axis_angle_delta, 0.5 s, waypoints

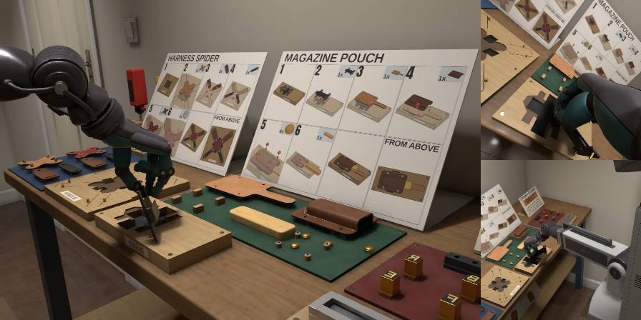R 639 -84 65, 0 2 -100, 100 8 0, 0, tips 18 45 117, 23 56 121, 6 59 120, -8 29 64, -17 31 57. Base. Camera 385 -740 306, 54 80 -28, 82 -57 -6

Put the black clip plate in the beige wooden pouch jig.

position: -0.2 -0.9 0.8; rotation: 0.38 0.21 -0.90 4.6; gripper: 0.3; thumb: -0.2 -0.3 0.6; index: 0.1 0.5 0.2; middle: 0.0 -0.1 0.3; ring: -0.1 0.2 1.4; little: -0.1 0.1 1.4
base: 0.0 0.0 0.0
